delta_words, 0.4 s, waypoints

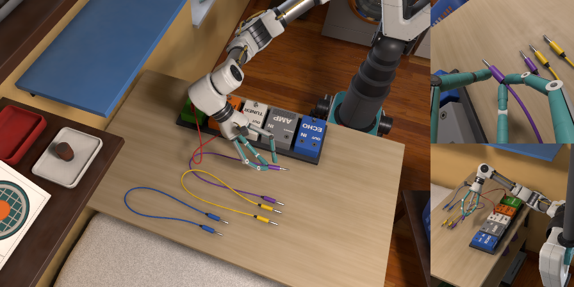R 131 961 535, 60 73 -34, -80 58 -17, 17, tips 0 -25 200, 8 7 201, -8 6 201. Base. Camera 1842, -2 84 53, 100 2 0

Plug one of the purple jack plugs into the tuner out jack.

R left 14 up 45 away 56 tipnear 22 ccw 20 tipleft 17 close 16t500501500i491500497m509499497 B500500500
